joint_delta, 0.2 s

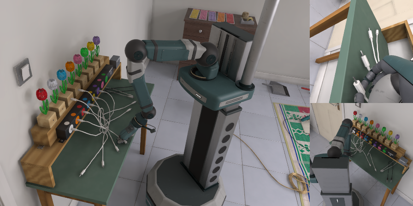R joints 14 77 121 -62 -37, 443 -106 -2, 11 -40 -91, 97 25 1, 1, tips 18 34 106, 19 56 107, 6 44 69. Torso joints 730. Base. Camera 877 855 1040, -44 -68 -59, -86 50 7

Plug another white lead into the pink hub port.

R540481493568656499t500501499i500498500m500500500 B500500500
